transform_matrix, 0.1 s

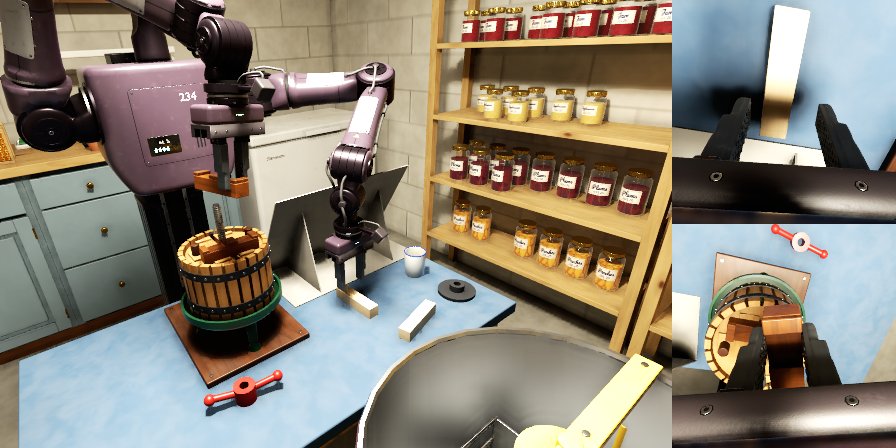R 433 -1 385, 5 -12 -99, 32 -94 13, 27. L 402 258 71, 0 0 -100, 11 -99 0, 52. Base. Camera 1048 -224 584, -75 52 -41, 59 81 -5
right matrix: 0.947 0.318 0.047 0.433 0.321 -0.940 -0.117 -0.001 0.007 0.125 -0.992 0.385; gripper: 0.027
left matrix: 0.994 0.110 -0.004 0.402 0.110 -0.994 0.000 0.258 -0.004 -0.001 -1.000 0.071; gripper: 0.052
base: 0.000 0.000 0.000

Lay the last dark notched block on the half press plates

right matrix: 0.822 0.564 0.080 0.385 0.570 -0.813 -0.119 0.019 -0.002 0.143 -0.990 0.409; gripper: 0.000
left matrix: 0.999 0.049 0.003 0.403 0.049 -0.999 0.003 0.266 0.004 -0.003 -1.000 0.059
